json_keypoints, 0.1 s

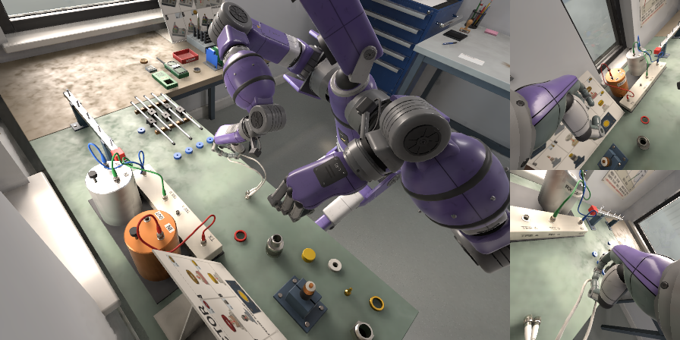R 443 -56 113, -16 -15 -97, 70 -72 -1, 0, tips 19 40 107, 21 53 108, 7 45 63, -10 43 56. L 474 289 317, -2 -14 -99, -99 14 0, 13, tips 17 -27 106, 17 -67 107, 7 -44 74, -10 -40 66. Base. Camera 713 503 720, -38 -57 -73, -88 45 11
{"right": {"points": [462.8, -37.3, 230.4, 436.1, -48.5, 113.5, 450.1, -62.8, 113.4], "thumb": [19.3, 40.3, 106.6], "index": [21.2, 53.3, 108.2], "middle": [6.7, 45.3, 62.8], "ring": [-9.8, 43.2, 55.7]}, "left": {"points": [476.2, 305.3, 435.8, 458.1, 291.2, 316.9, 490.6, 286.6, 317.0], "thumb": [17.3, -27.5, 106.3], "index": [17.3, -67.0, 107.5], "middle": [6.6, -43.7, 74.1], "ring": [-10.0, -40.2, 66.0]}, "base": [0.0, 0.0, 0.000]}

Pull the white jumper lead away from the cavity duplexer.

{"right": {"points": [489.2, -53.3, 190.3, 466.5, -62.4, 72.4, 481.0, -76.6, 72.4], "thumb": [18.1, 47.6, 102.3], "index": [20.5, 46.0, 103.4], "middle": [6.6, 44.9, 63.3], "ring": [-9.8, 43.2, 55.6]}, "left": {"points": [476.5, 305.7, 435.5, 458.3, 291.5, 316.6, 490.8, 287.0, 316.7], "index": [17.2, -66.8, 107.4], "middle": [6.6, -43.7, 74.2], "ring": [-10.0, -40.2, 65.4]}}
